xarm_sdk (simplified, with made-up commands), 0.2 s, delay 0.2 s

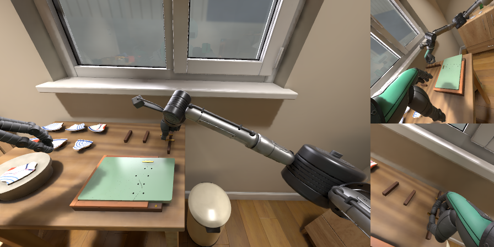R 633 28 57, 3 24 -97, 99 -12 0, 0, tips 17 38 106, 19 54 107, 7 45 63, -10 43 56, -22 42 51. L 433 309 167, 13 -22 -97, -52 82 -26, 93, tips 15 8 124, 21 -101 126, 4 -101 126, -13 -102 122, -28 -102 104. Base. Camera 228 -9 387, 83 -9 -56, -9 -100 3
right.set_servo_cartesian([633.0, 27.7, 56.9, 179.7, -14.1, 83.1])
right.set_gripper_position(0)
right.move_thumb(17.5, 37.8, 105.8)
right.move_index(19.2, 54.4, 107.1)
right.move_middle(6.6, 45.1, 62.9)
right.move_ring(-10.1, 43.3, 55.7)
right.move_little(-21.8, 41.9, 50.9)
left.set_servo_cartesian([432.9, 309.5, 166.8, -165.2, -0.4, -147.9])
left.set_gripper_position(828)
left.move_thumb(15.0, 7.6, 124.2)
left.move_index(21.3, -101.2, 125.7)
left.move_middle(3.8, -100.7, 125.7)
left.move_ring(-12.6, -101.8, 121.5)
left.move_little(-28.1, -101.5, 103.8)
base.move(0.0, 0.0, 0.0)

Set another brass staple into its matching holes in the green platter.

right.set_servo_cartesian([540.2, 54.2, 56.4, 180.5, -7.3, 83.3])
right.move_thumb(18.0, 41.2, 104.2)
right.move_index(19.4, 50.9, 105.5)
right.move_middle(6.6, 44.4, 63.5)
right.move_ring(-10.2, 43.7, 55.5)
right.move_little(-21.4, 42.0, 50.8)
left.set_servo_cartesian([433.0, 309.8, 167.0, -165.2, -0.4, -147.9])
left.set_gripper_position(824)
left.move_thumb(15.0, 7.4, 124.3)
left.move_index(21.3, -101.2, 125.8)
left.move_middle(3.8, -100.8, 125.7)
left.move_ring(-12.6, -101.0, 121.3)
left.move_little(-28.2, -101.7, 104.3)
base.move(0.3, 0.0, 0.0)
